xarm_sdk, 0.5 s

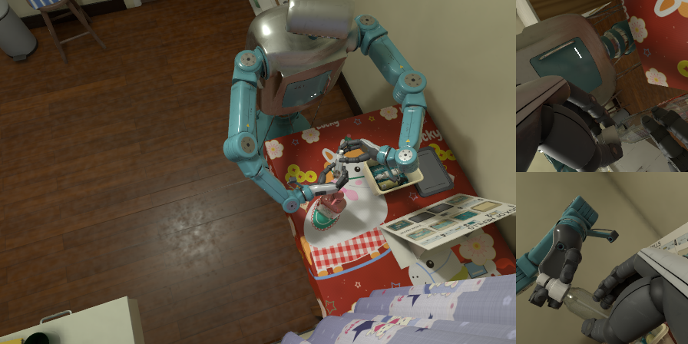R 524 -51 948, -60 80 3, 77 57 28, 24, tips 14 27 124, 20 66 125, 4 66 125. L 502 -39 998, -22 -88 -41, 89 -36 28, 16, tips 16 -30 124, 24 -62 125, 5 -59 125. Base. Camera 834 -537 2061, -34 17 -93, 39 92 3
right.set_servo_cartesian([524.3, -50.6, 948.1, 83.9, -73.7, -137.4])
right.set_gripper_position(214)
right.move_thumb(13.8, 26.7, 124.2)
right.move_index(19.5, 66.0, 124.8)
right.move_middle(4.5, 65.6, 124.7)
left.set_servo_cartesian([502.1, -38.8, 998.2, 145.8, 60.0, 37.7])
left.set_gripper_position(140)
left.move_thumb(16.1, -29.5, 124.0)
left.move_index(23.6, -61.6, 125.4)
left.move_middle(4.5, -59.0, 125.3)
base.move(0.0, 0.0, 0.0)

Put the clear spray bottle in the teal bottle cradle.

right.set_servo_cartesian([523.6, -50.4, 948.5, 87.4, -74.3, -135.6])
right.set_gripper_position(83)
right.move_thumb(16.2, 54.4, 114.3)
right.move_index(19.8, 47.8, 118.7)
right.move_middle(5.3, 58.4, 122.5)
left.set_servo_cartesian([503.3, -39.0, 998.0, 147.5, 59.3, 34.5])
left.set_gripper_position(10)
left.move_thumb(19.5, -54.6, 114.9)
left.move_index(20.1, -39.7, 116.0)
left.move_middle(4.8, -51.0, 121.6)
base.move(-0.1, -0.1, 0.0)
